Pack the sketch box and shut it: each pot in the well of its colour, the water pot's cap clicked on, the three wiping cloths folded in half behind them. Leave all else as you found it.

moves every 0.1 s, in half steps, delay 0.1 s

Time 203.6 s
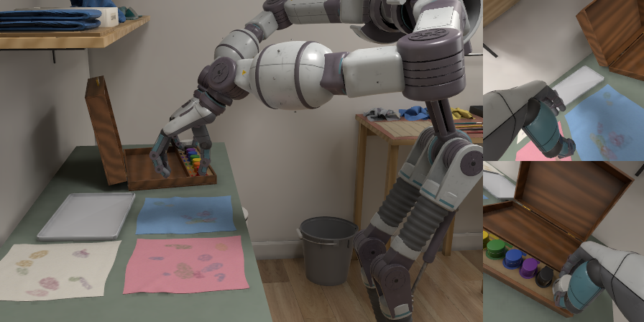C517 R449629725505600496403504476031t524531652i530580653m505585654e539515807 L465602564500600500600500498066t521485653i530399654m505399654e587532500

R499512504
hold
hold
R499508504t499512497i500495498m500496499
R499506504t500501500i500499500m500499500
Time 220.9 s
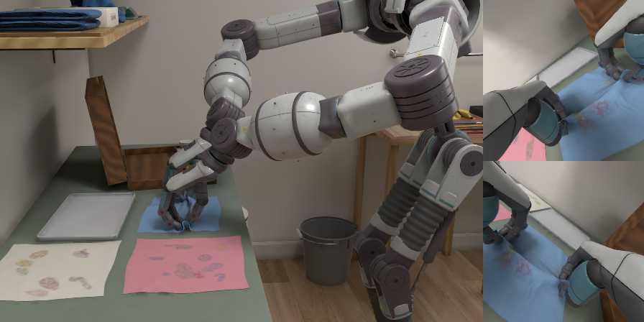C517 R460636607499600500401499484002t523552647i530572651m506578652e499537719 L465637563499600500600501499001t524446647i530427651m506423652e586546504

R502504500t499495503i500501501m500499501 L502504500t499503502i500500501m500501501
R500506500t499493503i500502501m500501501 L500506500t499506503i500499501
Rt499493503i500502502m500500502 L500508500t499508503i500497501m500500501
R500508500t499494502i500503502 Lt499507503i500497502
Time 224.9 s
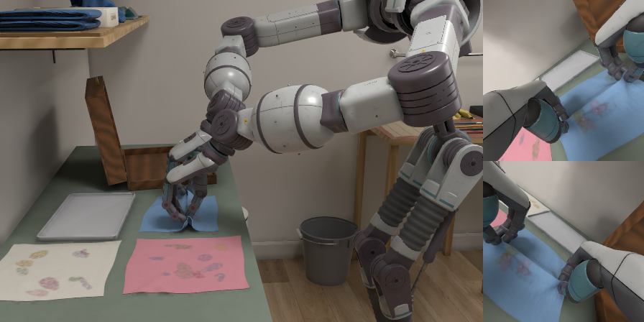C517 R461629608499600501401500484000t522552651i529571654m506568653e498533720 L466630563499600499600501499000t522447650i529429653m506433652e586543503

R500450500e495468507 L502450500
R500448500e496470510 L502448498
R500450500e497470508 L502448500
R502454500e497472508 L500452498
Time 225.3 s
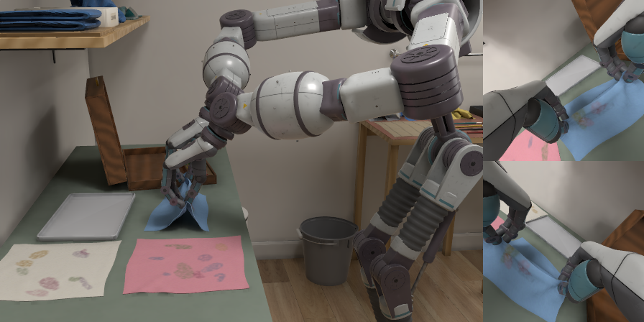C517 R461618607499600500401499484000t522552651i529571654m506568653e497527722 L466620563499600499600501499000t522447650i529429653m506433652e588539501

R498450500e497470508 L500450500
R498450500e497470508 L502450500
R500450500e497470508 L500448500
R500452502e499472508 L500450500
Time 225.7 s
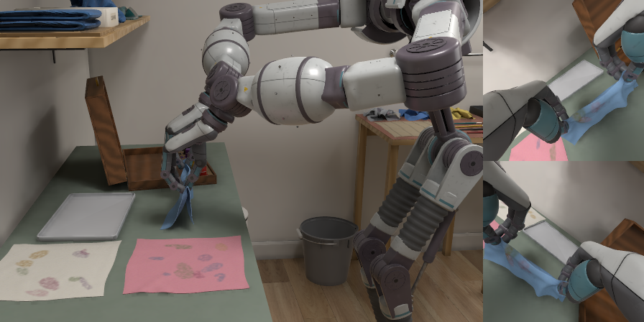C517 R460608607499600500401500484000t522552651i529571654m506568653e497520723 L466609563499600499600501499000t522447650i529429653m506433652e588535500

R500460500e499476506 L502460500
R500466500e499480504 L500466500
R502480500e500488502 L500482500
R500488500e500492502 L498486500
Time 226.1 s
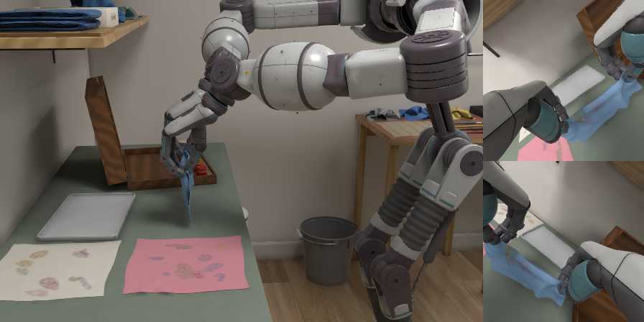C517 R461600608500600500401500484000t522552651i529571654m506568653e497516724 L466601563499600499600501499000t522447650i529429653m506433652e589532499

hold
hold
hold
hold
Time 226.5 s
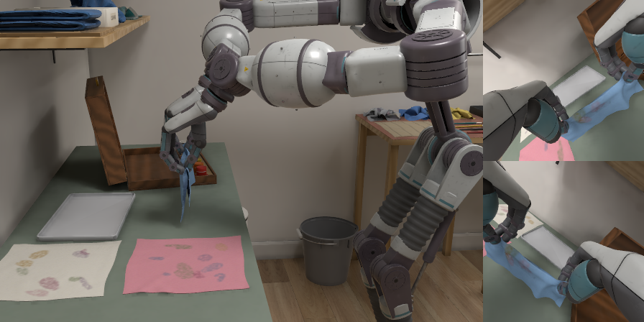C517 R461599608500600501401500484000t522552651i529571654m506568653e496516724 L466600563500600499600500499000t522447650i529429653m506433652e589532499

hold
hold
hold
hold
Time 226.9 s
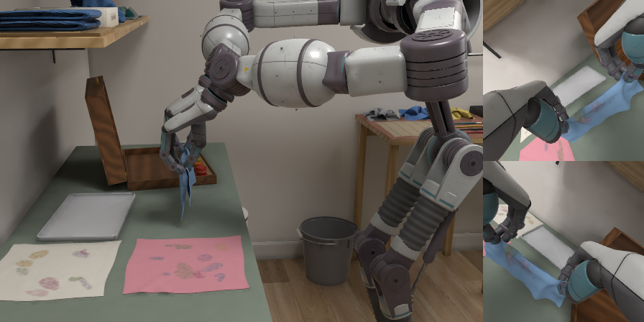C517 R461599608500600501401500484000t522552651i529571654m506568653e496516724 L466600563500600499600500499000t522447650i529429653m506433652e589532499

hold
hold
hold
hold
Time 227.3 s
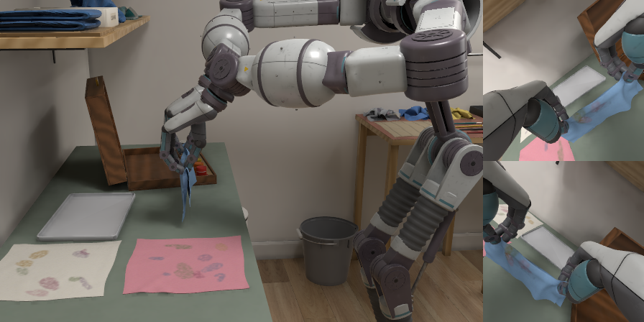C517 R461599608500600501401500484000t522552651i529571654m506568653e496516724 L466600563500600499600500499000t522447650i529429653m506433652e589532499

hold
hold
hold
hold
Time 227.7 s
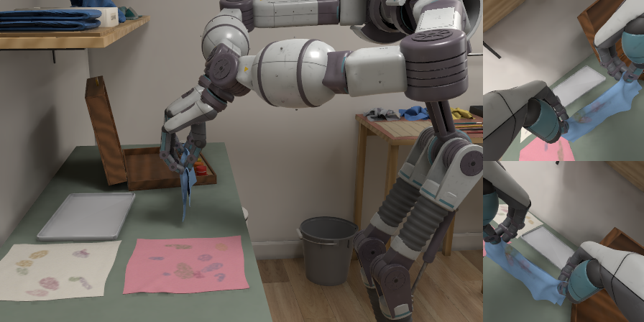C517 R461599608500600501401500484000t522552651i529571654m506568653e496516724 L466600563500600499600500499000t522447650i529429653m506433652e589532499

hold
hold
hold
R499498504 L501498504
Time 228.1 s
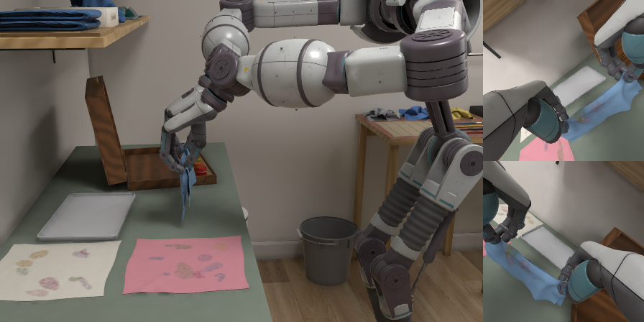C517 R461599608500600501401500484000t522552651i529571654m506568653e496516724 L466600563500600499600500499000t522447650i529429653m506433652e589532499

R498498510 L500498510
R497496520 L499496520502500500500
R497496528498498500500 L499496528
R495494540 L499492540500498500500
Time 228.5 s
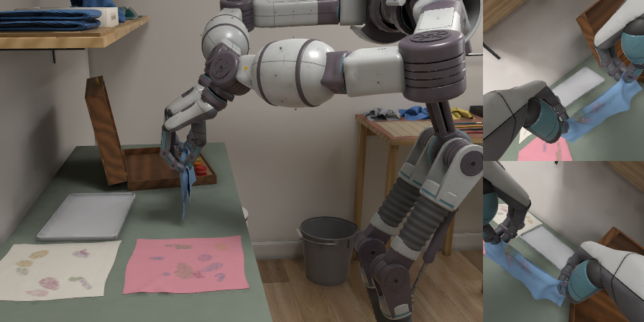C517 R460598611500600500401500483000t522552651i529571654m506568653e497516728 L466599566499600500600501499000t522447650i529429653m506433652e587533500

R494492548500496500500e506488550 L498492550
R492490560e507482554 L496490560500496500500
R493488566500496500500e512484565 L497490566e461508518
R490492571e515490571 L496490570500496500500e458510521
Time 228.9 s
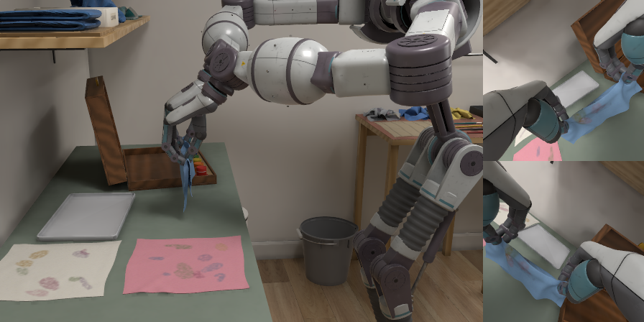C517 R459597622499600500402499481000t522552651i529571654m506568653e498513740 L466598578499600500600501502000t522447650i529429653m506433652e581535503

R488492571498496500500e517490572 L494490574e453512525
R486494571e519490570 L494494576500498500500e451516528
R486496573500496500500e521492568 L492496574500496500500e450518530
R484494572e523490567 L488496573e448518534
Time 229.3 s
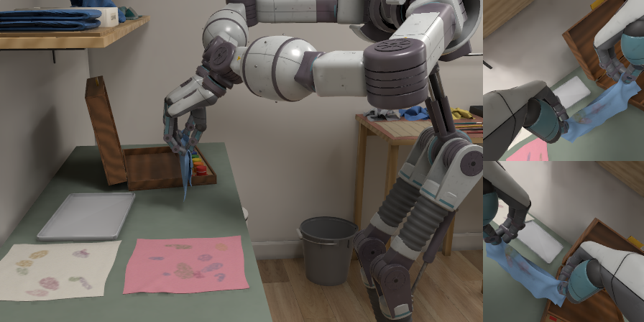C517 R456595637499600499402499479000t522552651i529571654m506568653e502511754 L464596593499600500600501504000t522447650i529429653m506433652e571538508

R484498572500498498500e526494565 L488498573500496500500e445518538
R484500572500498498500e526496563 L488500573500496500500e447518540
R482500572500496500500e528494563 L488498573500496500500e446518542
R482502572e528494561 L488502573500496500500e448518544
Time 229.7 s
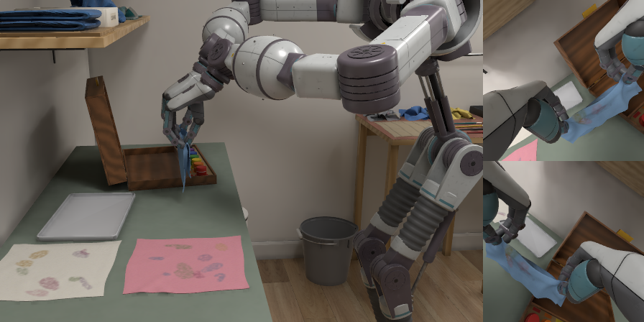C517 R453595651499600500403499477000t522552651i529571654m506568653e507510767 L462595607499600500600501507000t522447650i529429653m506433652e560542517

R482502572500498500500e531496560 L486502573e448518546
R482498572500498500500e531494556 L486500573500496502500e449516548
R482500572e532496554 L488500573e449516550
R482500572500498500500e534496552 L488500573500496500500e451514553
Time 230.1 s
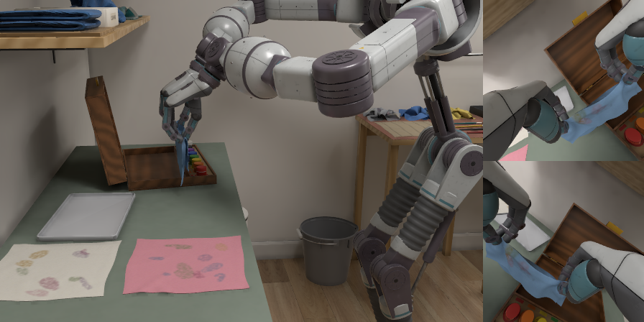C517 R449595666499600500403499475000t522552651i529571654m506568653e514509779 L459596622498600501600501509000t522447650i529429653m506433652e550545526

R482502572500496500500e534496550 L486502571500496500500e450512555
R480500572e535494548 L486500573500496500500
R482502572500498498500e535498548 L488502573500496500500
R480500572500498500500e535496546 L486498573
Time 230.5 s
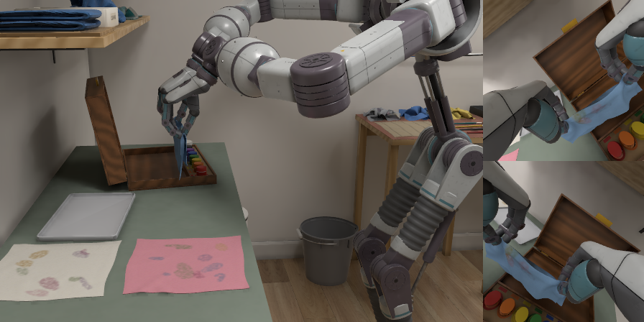C517 R445595681499600500404499473000t522552651i529571654m506568653e521508789 L456596637499600501599501512000t522447650i529429653m506433652e540547538

R482502572500498500500e535498544 L486502573500496500500
R482500572500498500500e536496540 L486500571
R482500572500496500500e534496538 L488500573500496502500
R482506570e533498536 L488506571500496502500
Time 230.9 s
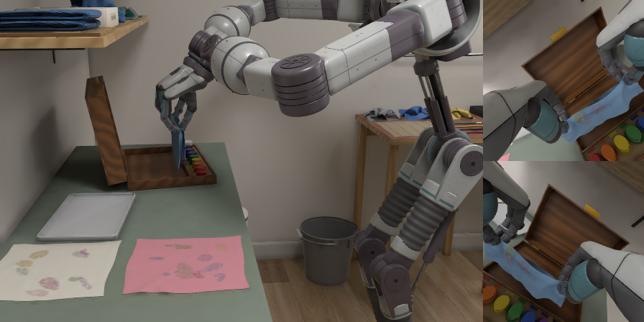C517 R441595696499600500404499471000t522552651i529571654m506568653e528507797 L453595652499600501599501515000t522447650i529429653m506433652e531549550

R483514568500498500500e529504531 L489514569500496500500
R483514554500498500500 L487516553
R490524537 L492524537
R497534518 L499536518
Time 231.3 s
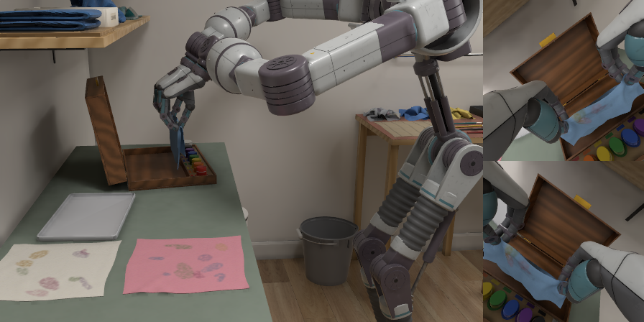C517 R438599707499600500405499469000t522552651i529571654m506568653e532509802 L451599663499600500599501516000t522447650i529429653m506433652e526552561

R499532506 L499532508
R500530500 L500530500
R500528500 L500528500
R500522500 L500522500
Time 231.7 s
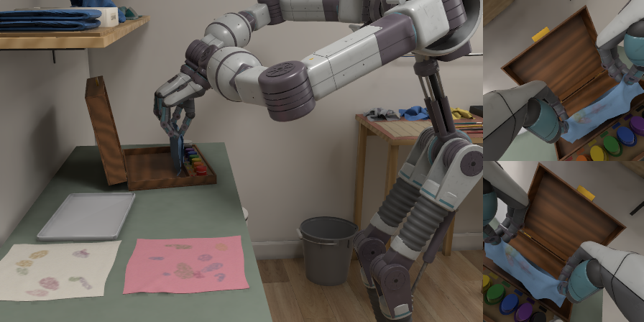C517 R438605708499600500405499469000t522552651i529571654m506568653e532512801 L451606664499600500599501516000t522447650i529429653m506433652e527555562

R500518500 L500518500
R500512500 L500510500
R500506500 L500508498
hold
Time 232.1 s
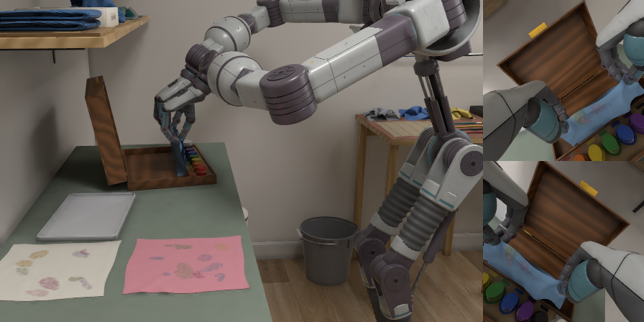C517 R438608708499600500405499469000t522552651i529571654m506568653e532513801 L451608664499600501599501516000t522447650i529429653m506433652e528557563

hold
hold
hold
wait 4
R498504500e495494495 L498502500
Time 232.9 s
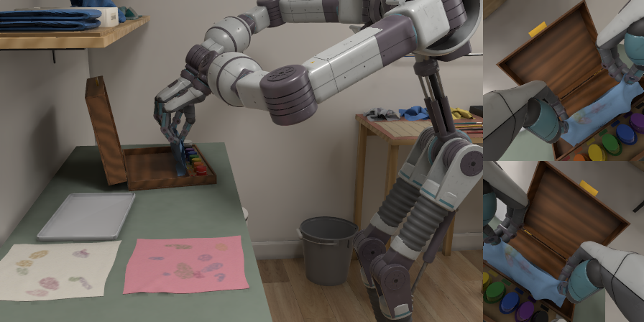C517 R438608708499600500405499469000t522552651i529571654m506568653e532513801 L451609664499600501599501516000t522447650i529429653m506433652e528557562

R496506499 L494506499
R490510498 L490512498498498500500e497496504
R486516498 L487516496
R482520497 L482518497
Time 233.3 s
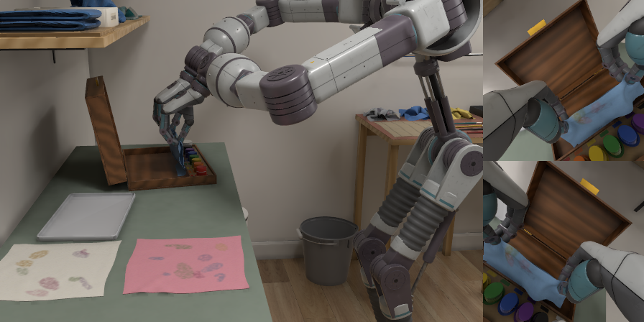C517 R436610708499600500405499469000t522552651i529571654m506568653e530513800 L449610664499600500598501517000t522447650i529429653m506433652e527556563

R480524497 L481524495
R479522494 L479522494
R479522494 L479522494
R479522494 L479520494
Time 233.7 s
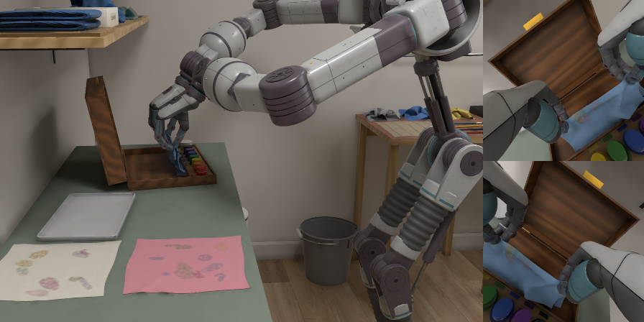C517 R432615707499600500405499469000t522552651i529571654m506568653e527516796 L445615662499600500598501517000t522447650i529429653m506433652e527558565

R477520494 L479520494
R476520496 L477520492
R476520496 L477522494
R477522494 L477520494e497498508
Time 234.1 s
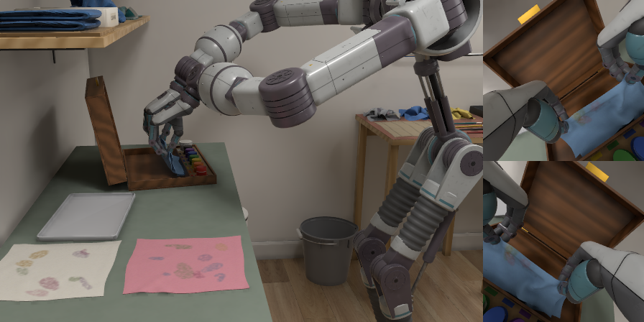C517 R427619706499600500405499469000t522552651i529571654m506568653e524518793 L441619661499600500599501517000t522447650i529429653m506433652e527559566

R477520494 L477520494
R474518496 L475518494
R477520494 L477522494
R477520494e483506479 L477518494
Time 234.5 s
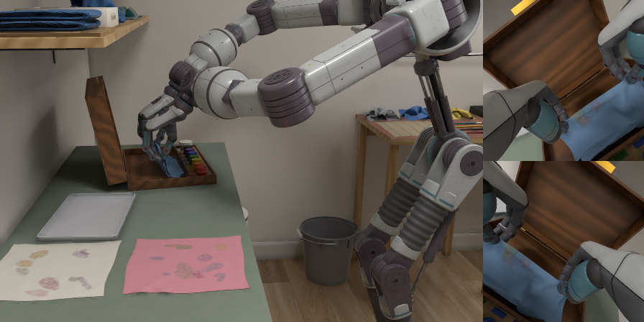C517 R422623704500600500405499469000t522552651i529571654m506568653e521520788 L436624660499600500599501517000t522447650i529429653m506433652e527560568

R476520496 L475516494
R477518494 L477518494
R477516494 L477516494
R479514494 L479516492
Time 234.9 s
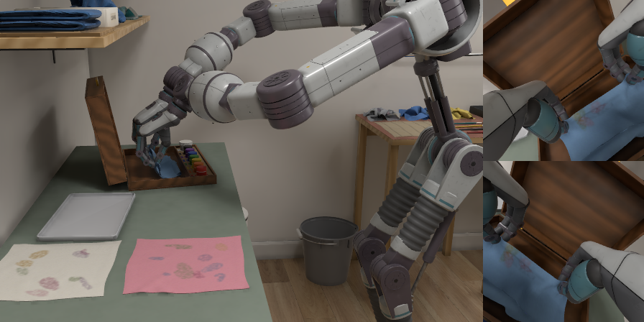C517 R418627703499600500405499469000t522552651i529571654m506568653e518522784 L431627659499600500598501517000t522447650i529429653m506433652e526561570

R479516494 L481516495
R478516496 L481516495e496496512
R479516494 L480516497e494496511
R481512495 L479512494
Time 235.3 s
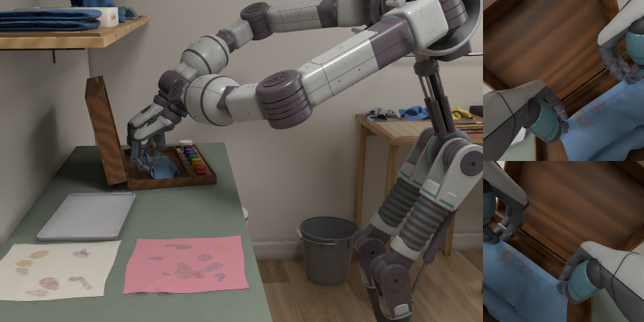C517 R413630702499600500405499469000t522552651i529571654m506568653e515524780 L426630658499600500599501517000t522447650i529429653m506433652e526560572

R484514497 L485514493
R488508498 L487508496
R492504499
L498504500
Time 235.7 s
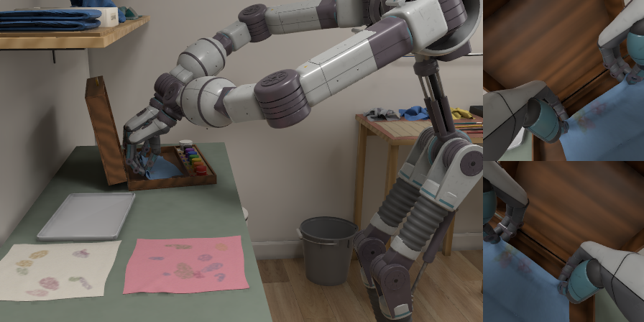C517 R411632702499600500405499469000t522552651i529571654m506568653e514525777 L424632657499600500599501517000t522447650i529429653m506433652e525561574

R498500500
hold
R500500500
hold
L498498500
L496496499
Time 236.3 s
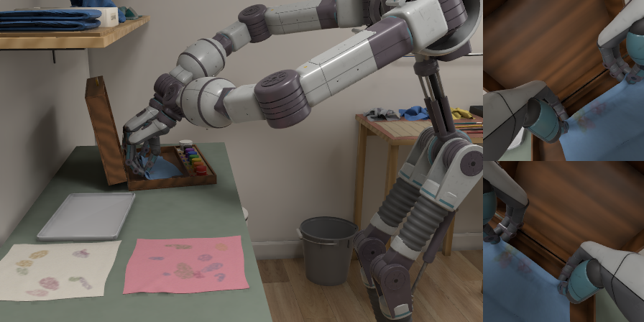C517 R411632702499600500405499469000t522552651i529571654m506568653e514526777 L424633657499600500599501517000t522447650i529429653m506433652e525561574

L492494499
L488492498
L486490498
L484490497
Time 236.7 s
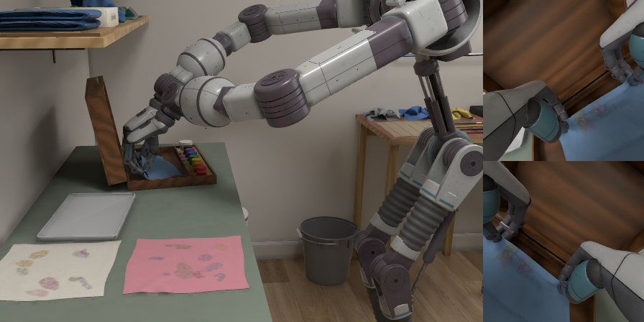C517 R411632702499600500405499469000t522552651i529571654m506568653e514526777 L422631657499600500599501517000t522447650i529429653m506433652e525560574

L484492497
L486492498
L490494498
L494496497
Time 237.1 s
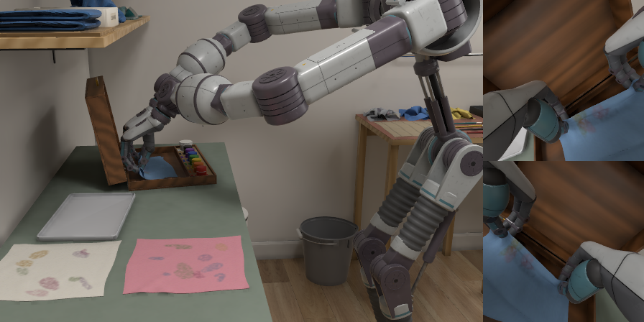C517 R411632702499600500405499469000t522552651i529571654m506568653e514526777 L419629657499600500599501517000t522447650i529429653m506433652e524559576

L496498497
hold
hold
hold
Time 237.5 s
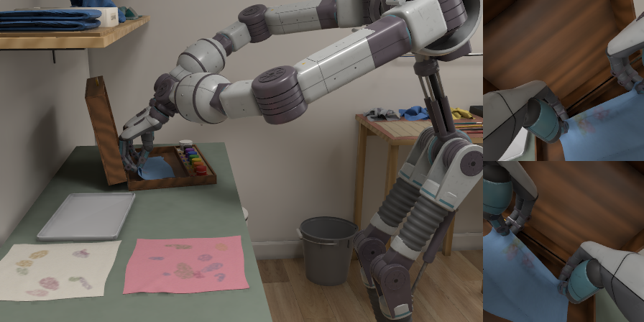C517 R411632702499600500405499469000t522552651i529571654m506568653e514526777 L418629656499600500599501517000t522447650i529429653m506433652e524559576

Lt502485494i500512496
Lt501496498i500505498m500497500
Lt500510502i501495501m500491502
Lt500515503i501491501m500489502
Lt500517503i501490501m500491502
Lt500509502i500495501
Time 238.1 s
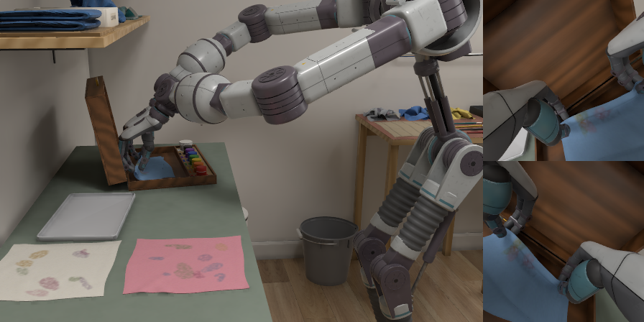C517 R411632702499600500405499469000t522552651i529571654m506568653e514526777 L418629656499600500598501517018t522461653i530422654m506422654e524559576

Lt500503500i500499500
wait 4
L500496500
L502490500
L504480499
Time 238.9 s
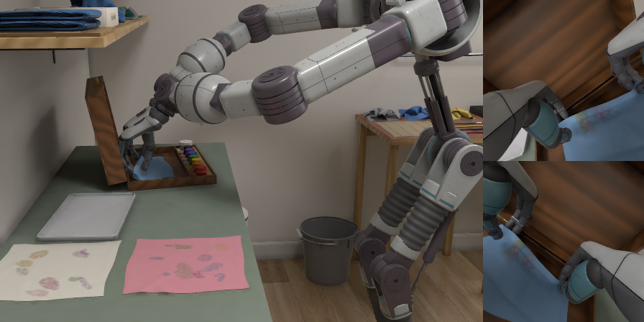C517 R411632702499600500405499469000t522552651i529571654m506568653e514526777 L418629656499600500598501517022t522463653i530421654m506421654e524559575

L506472499t500498500i500501500m500502500
L516474499507498497500m500501500e504490476
L527482496515498496500t500492498i500504499m500502499e512498465
L536496492519498495500t500498500i500502500m500503500
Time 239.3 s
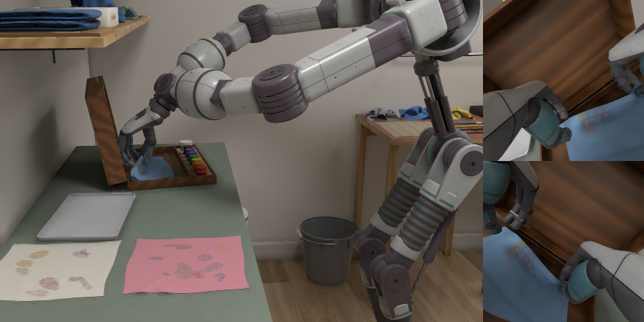C517 R411632702499600500405499469000t522552651i529571654m506568653e514526777 L421624656500600503598500518020t522462653i530422654m506422654e525558571

L540504490523498494500t500499500i500501500m500501500
L544512493526496492500t500494498i500504499m500503499
L544512493526496492500t500500501i500501500m500502500
L542510493523498494500t500499501i500503501m500504501
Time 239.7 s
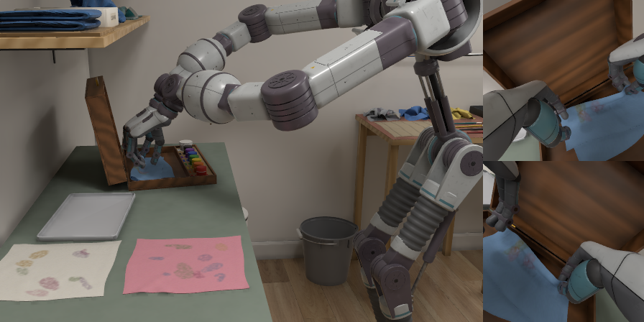C517 R411632702499600500405499469000t522552651i529571654m506568653e514526777 L429625655503598519598493520011t522456652i530426654m506425654e531563562

L537510494521498495500t499500502
L529508497517498495500t500496500i500504500m500504500e523512469
L519504497511498496500t500495499i500504499
L509502497t501489496i500508497m500505498
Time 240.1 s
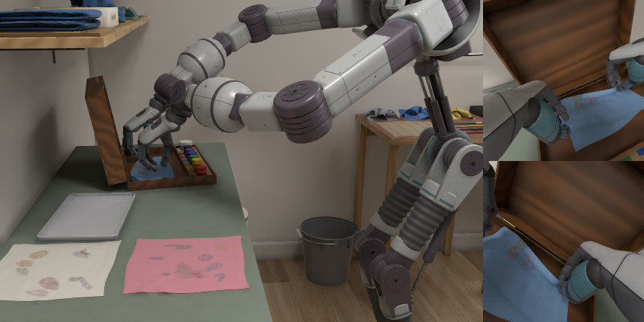C517 R411632702499600500405499469000t522552651i529571654m506568653e514526777 L436626655506595532597487520007t521455653i530428655m506429655e537566555

Lt500499500i500501500m500501500
Lt500497499i500502499m500501499
Lt501494498i499504499m500502499
L500500502502500500500t500503501i500498501m500499500
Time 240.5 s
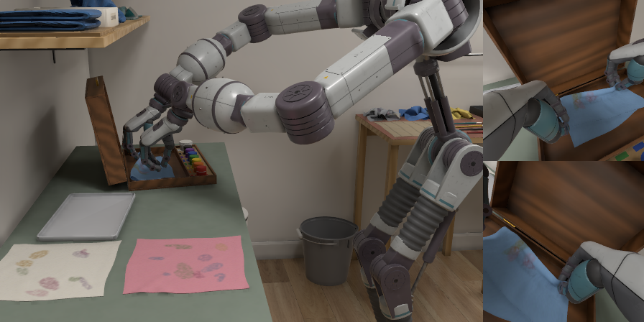C517 R411632702499600500405499469000t522552651i529571654m506568653e514526777 L437626655507594533597486520000t522449651i530433653m506432653e537566555

L500502502
L500504502
L498506502
L495508503
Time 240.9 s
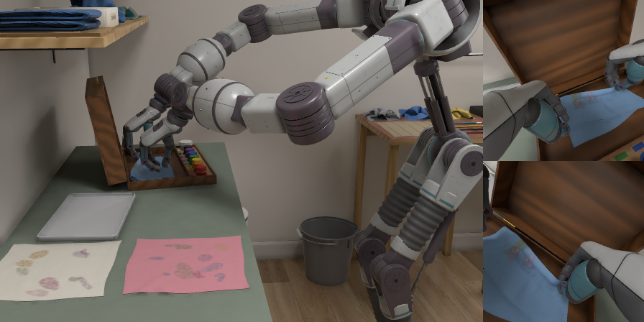C517 R411632702499600500405499469000t522552651i529571654m506568653e514526777 L437627655507594533597486520003t522454653i530430655m506430654e537566555

L495510503
L495510503
L497510504500502502500
L497510504
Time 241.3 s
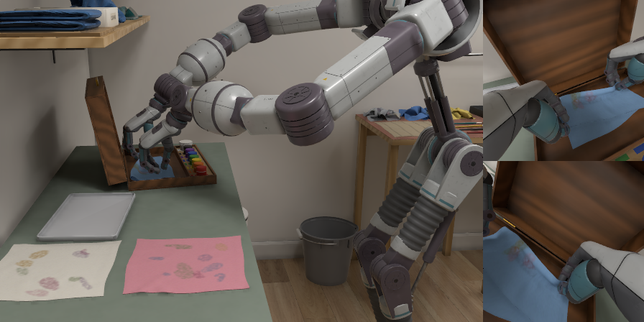C517 R411632702499600500405499469000t522552651i529571654m506568653e514526777 L436629656506594533597487519003t522454653i530430655m506430654e537567556

L497510504
L497510504
L500512502
L500512500
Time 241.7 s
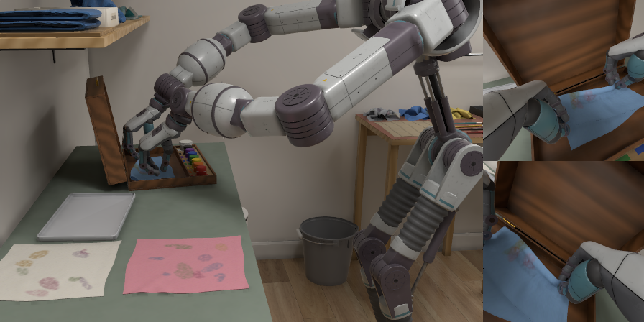C517 R411632702499600500405499469000t522552651i529571654m506568653e514526777 L436631656506594533597487519003t522454653i530430655m506430654e537568557

L500512500
L500510500
L502512500
L500510500
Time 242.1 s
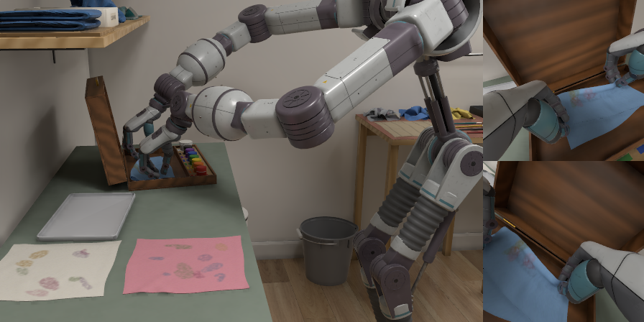C517 R411632702499600500405499469000t522552651i529571654m506568653e514526777 L436633656506594533597487519003t522454653i530430655m506430654e537569558

L500510500
L500500500m499498501
L502498500m499498502
Lm499497502
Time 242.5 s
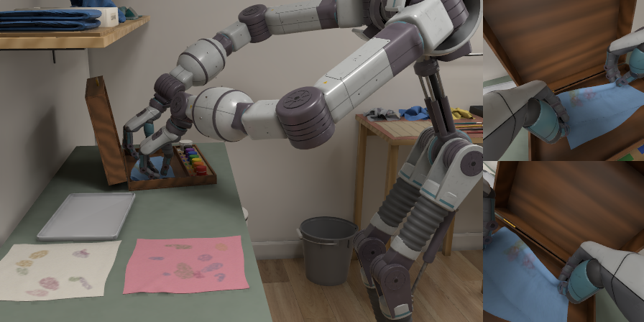C517 R411632702499600500405499469000t522552651i529571654m506568653e514526777 L436633656506594533597487519003t522454653i530430655m506431654e537570558

Lm500498502
hold
hold
hold
Lm500497501
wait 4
L502504500
L506502503
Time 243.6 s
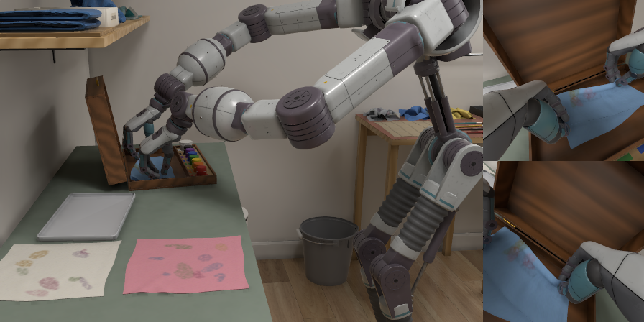C517 R411632702499600500405499469000t522552651i529571654m506568653e514526777 L436633656506594533597487519004t522454653i530430655m506430654e538570558

L511502508m499497502
L513502508
L513502508
L513502508
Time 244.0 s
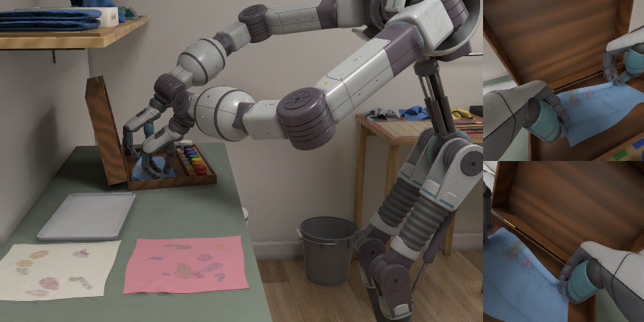C517 R411632702499600500405499469000t522552651i529571654m506568653e514526777 L438633658506594533597487519004t522454653i530430655m505428655e538570557

L513502508
L513502508
L513500506m501500500
L513500508
